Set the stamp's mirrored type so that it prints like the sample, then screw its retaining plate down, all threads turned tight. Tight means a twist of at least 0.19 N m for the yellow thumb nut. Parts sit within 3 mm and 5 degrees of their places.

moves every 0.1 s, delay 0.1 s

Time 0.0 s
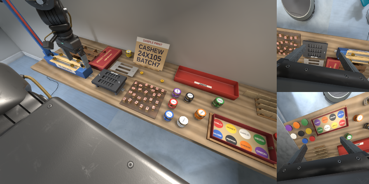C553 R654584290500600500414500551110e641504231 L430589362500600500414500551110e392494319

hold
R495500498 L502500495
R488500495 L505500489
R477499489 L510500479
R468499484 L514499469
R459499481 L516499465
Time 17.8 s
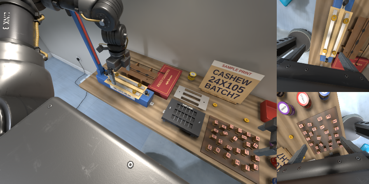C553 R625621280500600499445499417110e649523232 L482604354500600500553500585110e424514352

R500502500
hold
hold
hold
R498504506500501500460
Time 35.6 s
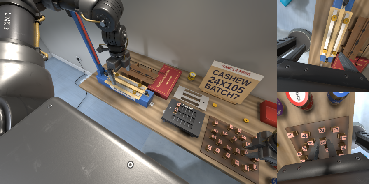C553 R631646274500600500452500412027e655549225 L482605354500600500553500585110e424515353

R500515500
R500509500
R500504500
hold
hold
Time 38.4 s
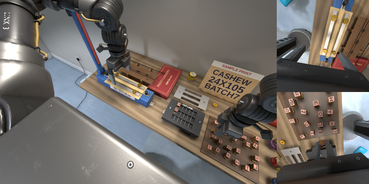C553 R589629295501600500450500413019e632535265 L482604354500600500553500585110e424515352

R451501525500501500500e461501538
R452500524e455490536
R452500524501501500500e453492533
R453500524e456498528
R458501521500501501500e463503522
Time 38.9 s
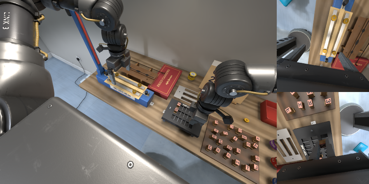C553 R564630307501600500449500414019e610534283 L482604354500600500553500585110e424515352

R466501517
R477500512
R486500507
R493500504
hold
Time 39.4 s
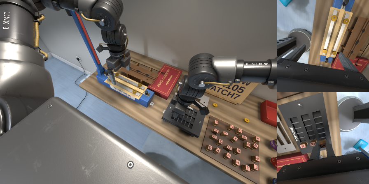C553 R550630314500600500448500415019e599535288 L482604354500600500553500585110e424514352

R500500500
hold
hold
R501506499
R501512499
R501515499
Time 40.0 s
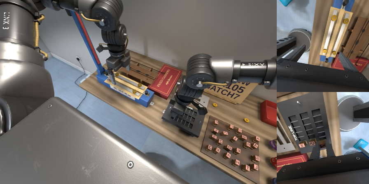C553 R550633314500600500448500415019e599537289 L482604354500600500553500585110e424514352

R500513499
R500510500
R500508500
R500506500
R500504500
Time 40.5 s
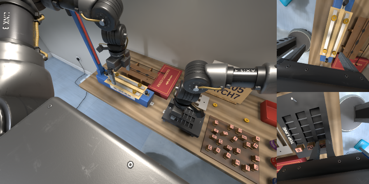C553 R550638314500600500448500415019e599541289 L482604354500600500553500585110e424514352

hold
hold
R500500500500500500510
R500500500500500500508
hold
hold
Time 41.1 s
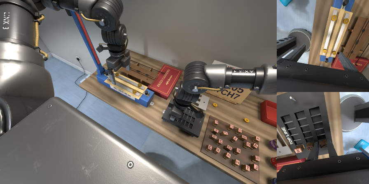C553 R550638314500600500448500415029e598541289 L482604354500600500553500585110e424514352

R500499499
R500493499
R502486499
R510481495
R520481489e519483489
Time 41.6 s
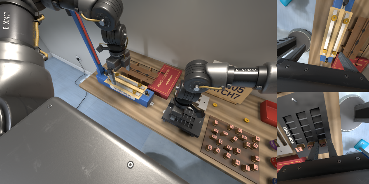C553 R552633313500600500448500415027e601538288 L482604354500600500553500585110e425514352

R533490482e530487483
R543499476
R548504473500500500500
R548504474
R546504474
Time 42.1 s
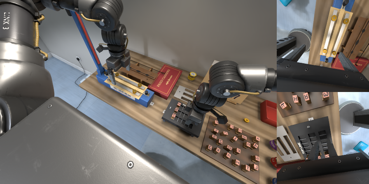C553 R573632302500600500448500415027e620535276 L482604354500600500553500585110e424515352

R546505474e538500466
R546508474e535501465
R546510475
R547512475
R545514475
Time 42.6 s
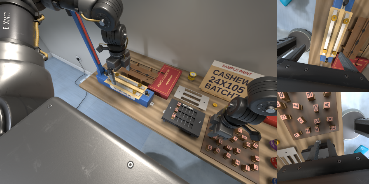C553 R595636290500600500448500415027e639537257 L482604354500600500553500585110e424515352

R545514475
R544514475e522507461
R539512478
R533510481
R524507487
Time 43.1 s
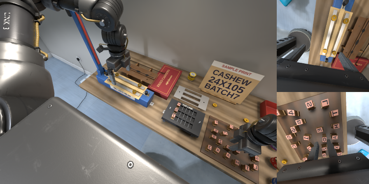C553 R617643278500600500448500415027e651542237 L482605354500600500553500585110e424515353

R516504492
R508502496
hold
hold
hold
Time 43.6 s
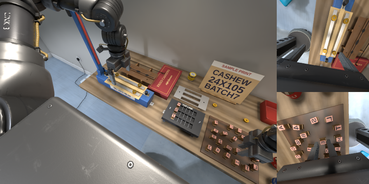C553 R622645275500600500448500415027e652543233 L482605354500600500553500585110e424515352

R500508500500499500500
R500516500
R499516500
R499509501
R500504500
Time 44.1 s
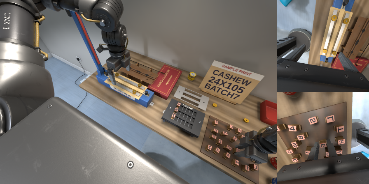C553 R622650275500600500449500414027e652546234 L482605354500600500553500585110e424515352

hold
hold
R500500500500500500473
hold
hold
hold
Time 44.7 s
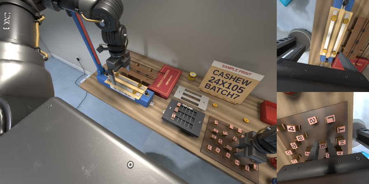C553 R622651275500600500449500414020e652547234 L482605354500600500553500585110e424515352

hold
hold
R500499500
R500497500
R500493500
R499485500
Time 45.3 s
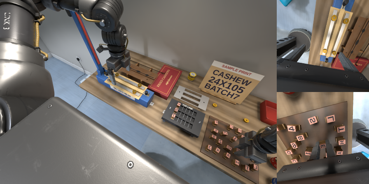C553 R622650275500600500449500414019e652546234 L482605354500600500553500585110e424515352

R499475500e499481498
R497465503
R492458507
R481464517
R470476528
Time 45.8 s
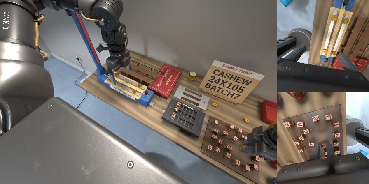C553 R620633277500600500449500414019e650534235 L482604354500600500553500585110e424514352

R463488535e477490546
R461497538e474495548
R461501537e472500546
R461501536e469502544
R461500537501501500500
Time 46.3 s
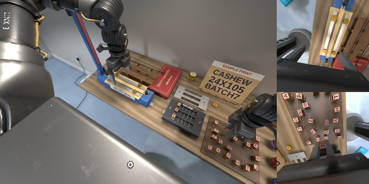C553 R599629297500600499449500414019e636531259 L482604354500600500553500585110e424514352

R461501536
R460501537
R461501537
R461501537e459502533
R462501536
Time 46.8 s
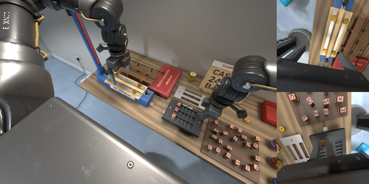C553 R580630314500600500448500415019e617534278 L482604354500600500553500585110e424514352

R466501531
R472501526
R481500518
R489499511
R495500505
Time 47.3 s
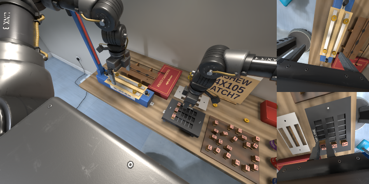C553 R566630328500600500448500415019e603536287 L482604354500600500553500585110e425515352

hold
hold
hold
hold
R500506499
R500512499
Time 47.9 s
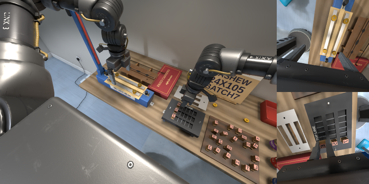C553 R565631329500600500448500415019e602536287 L482604354500600500553500585110e424515352

R500515499
R500513500
R500510500
R500508499
R500506499
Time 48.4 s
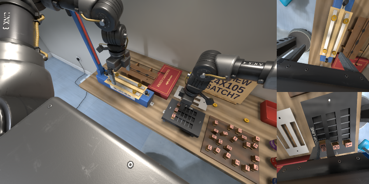C553 R565637328500600500448500415019e602541288 L482604354500600500553500585110e424515352

R500504500
hold
hold
R500500499500500500510
R500500499500500500508
hold
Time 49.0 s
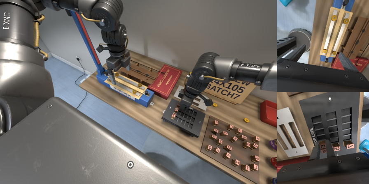C553 R565638328500600500448500415020e602542288 L482604354500600500553500585110e424515352

hold
R500499500
R500493500
R501486499
R507481492500497500500
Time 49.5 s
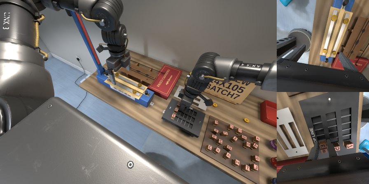C553 R565636328500600500448500415027e602540287 L482604354500600500553500585110e424515352

R515482484500492500500e519481488
R526489473500483500500e528482482
R533498465500475500500e535487477
R536503461500470500500e538491473
R536505461500469500500
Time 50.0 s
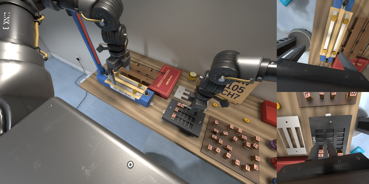C553 R578632314500600501479501402027e617532278 L482604354500600500553500585110e424515352

R536506461499469500500
R536508462499469500500
R535511463499469500500
R535514463500469500500e528502469
R535516463500469500500e530510465
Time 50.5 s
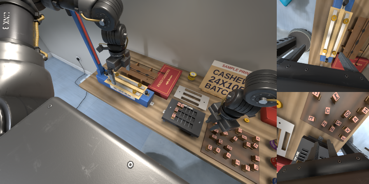C553 R595635297500600500529500404027e635532261 L482604354500600500553500585110e424514352

R533516464500470500500e531517462
R529515467500473500500e527520463
R525513473500477500500e522519466
R518510480500483500500e516515473
R512506488500489500500
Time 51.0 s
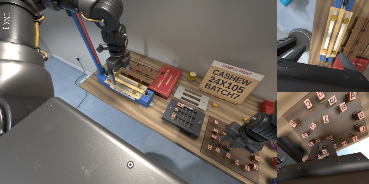C553 R610643280500600501570501429027e648541244 L482604354500600500553500585110e424514352

R505502494
hold
R500500500500500499500
hold
hold
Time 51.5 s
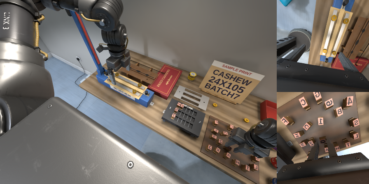C553 R613644278500600501575500434027e649541242 L482604354500600500553500585110e424515352

R500508500
R501516501499500500500
R501516500
R500510500500500500473
hold
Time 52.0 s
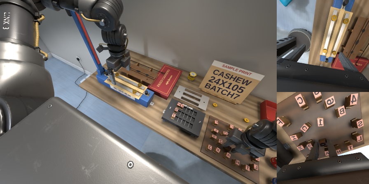C553 R613650278500600500575500434027e648546243 L482604354500600500553500585110e424515352

hold
hold
hold
R501498501
R500494500
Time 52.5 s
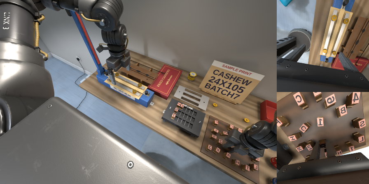C553 R613650278500600500575500434019e648546243 L482604354500600500553500585110e424515352

R500484500
R499474500500498500500
R496463503500491500500
R491457507499482500500
R479464517499472500500e486470519
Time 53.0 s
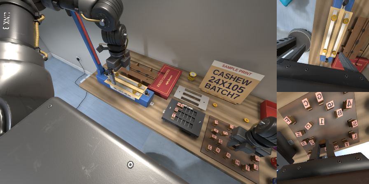C553 R612638279500600501580500440019e648535242 L482604354500600500553500585110e424515352

R467477526499466500500e477477535
R460490532500464500500
R458497534500463500500
R458501534500463501500
R458501533500463501500
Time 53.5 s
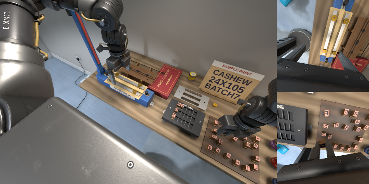C553 R594629293500600500600500498019e633529262 L482604354500600500553500585110e424514352

R458501533501463500500e461496538
R458501533501463500500
R458501534500463500500
R459501533500464500500
R464501529501468500500
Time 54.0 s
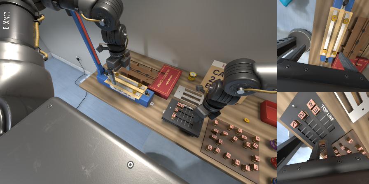C553 R572630311500600499580500561019e611528281 L482604354500600500553500585110e424514352

R470501523501474501500
R479500516500481501500
R488500510500488500500
R495500505
R498500501
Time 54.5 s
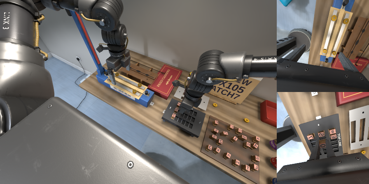C553 R560630320500600500552500585019e600529286 L482604354500600500553500585110e424514352

hold
hold
hold
hold
R500507500500499500500
R500513499
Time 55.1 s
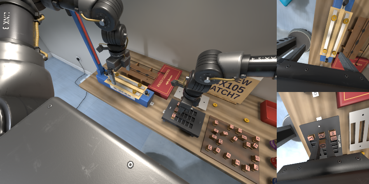C553 R560632320500600500552500586019e600529287 L482604354500600500553500585110e424514352

R500515499
R501513500
R501511500
R500508500
R500506500
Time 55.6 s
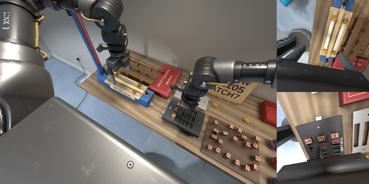C553 R560637320500600500552500585019e600534288 L482604354500600500553500585110e424515353

R500507500
hold
hold
R501506499
hold
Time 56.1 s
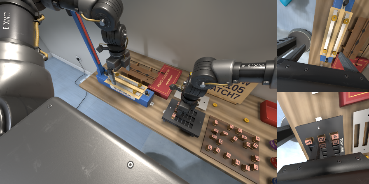C553 R560637320500600500552500585019e600534288 L482604354500600500553500585110e425515353

hold
R501500499
R501496499
R501494499
R500495500
R499499500
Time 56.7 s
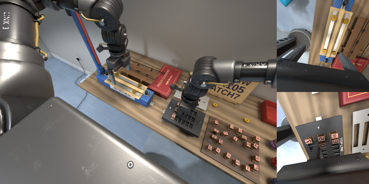C553 R560636320500600500552500586019e600533287 L482604354500600500553500585110e424514352

R499503500
R500506500
R500507500
R500506500
R500506499
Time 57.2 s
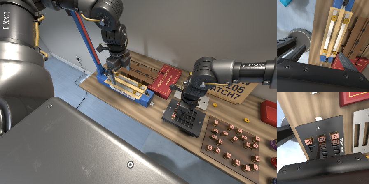C553 R559637320500600500552500586019e599534288 L482604354500600500553500585110e424514352

hold
hold
R500502499
R500497499
R500495500
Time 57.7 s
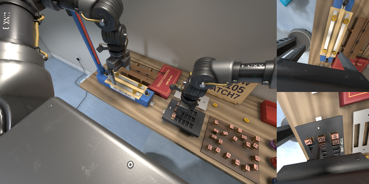C553 R559637320500600500552500586019e600534288 L482604354500600500553500585110e424514352

R500495501
R500499500
R500503500
R500507500
R500507500
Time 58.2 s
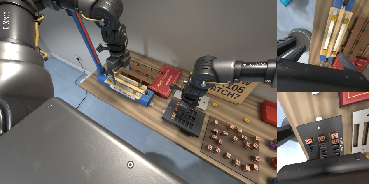C553 R559637320500600500552500586019e600534288 L482604354500600500553500585110e424514352

R500506500
R500507500
hold
hold
R500504500
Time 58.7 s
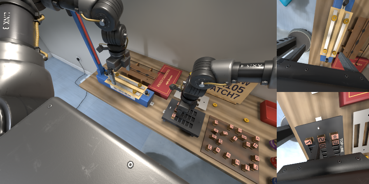C553 R560637321501600500552500586019e599534288 L482604354500600500553500585110e425515353

R500502500
hold
hold
R499502500
L500500500
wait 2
R499501500
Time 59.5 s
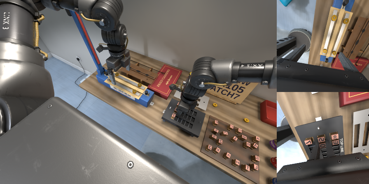C553 R559637320500600500552500586019e599534288 L482604354500600500553500585110e424514352

R499500500
hold
R499499500
R499500500
R500501500
R500502500e500499500
R500502500e500499500
Re500499500
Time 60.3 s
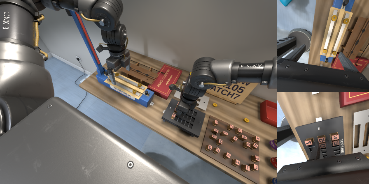C553 R559638320500600500552500586019e599534288 L482604354500600500553500585110e424514352

hold
R500500500
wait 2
R500500500502500502500
R501501500503500504500
R501502499503500505500
